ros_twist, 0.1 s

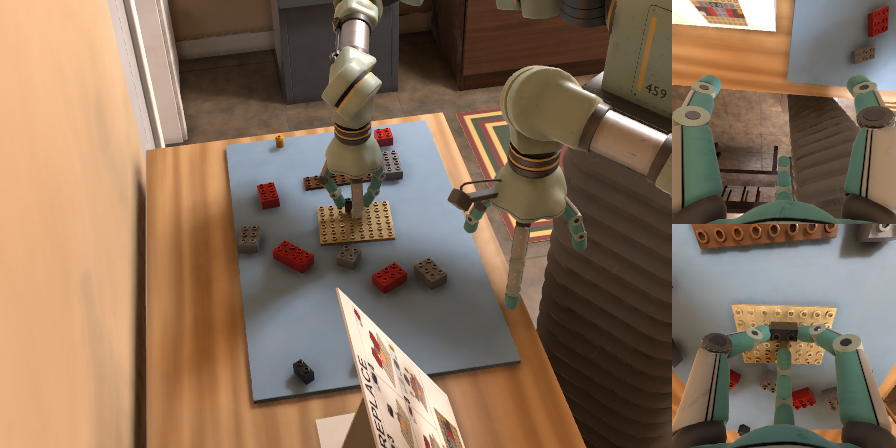R 405 -393 45, 0 -1 -100, -38 93 -1, 28, tips 0 -25 146, 21 13 146, -14 8 144. L 482 -2 245, 0 0 -100, 0 -100 0, 142, tips 0 82 147, 71 -41 147, -71 -41 147. Base. Camera 1209 457 1066, -49 -55 -67, -72 69 -4

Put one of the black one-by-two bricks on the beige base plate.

right_twist: {linear: {x: 0.001, y: 0.001, z: -0.008}, angular: {x: 0.00, y: 0.00, z: 0.00}}
right_gripper: {position: 0.013}
right_thumb: {thumb_x: 0.000, thumb_y: 0.009, thumb_z: -0.001}
right_index: {index_x: 0.000, index_y: 0.000, index_z: 0.000}
right_middle: {middle_x: 0.000, middle_y: 0.000, middle_z: 0.000}
left_twist: {linear: {x: 0.000, y: 0.000, z: 0.000}, angular: {x: 0.00, y: 0.00, z: 0.00}}
left_gripper: {position: 0.142}
left_thumb: {thumb_x: 0.000, thumb_y: 0.000, thumb_z: 0.000}
left_index: {index_x: 0.000, index_y: 0.000, index_z: 0.000}
left_middle: {middle_x: 0.000, middle_y: 0.000, middle_z: 0.000}
cmd_vel: {linear: {x: 0.000, y: 0.000}, angular: {z: 0.00}}
